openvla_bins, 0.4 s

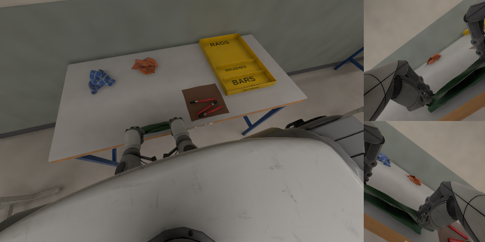R -44 27 642, -15 -1 99, -21 -98 -4, 0, tips 17 43 135, 26 53 135, 6 52 135, -11 47 60. L -209 64 624, -8 -2 100, 22 98 4, 0, tips 17 -42 134, 26 -52 135, 6 -50 134, -11 -47 60. Base. Camera 1462, 0 -44 -90

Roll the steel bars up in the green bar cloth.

129 141 139 134 125 128 0 128 128 128 128 128 128 128 128 128 128 128 128 130 142 139 134 127 128 0 128 128 128 128 128 128 128 128 128 128 128 128 128 128 128
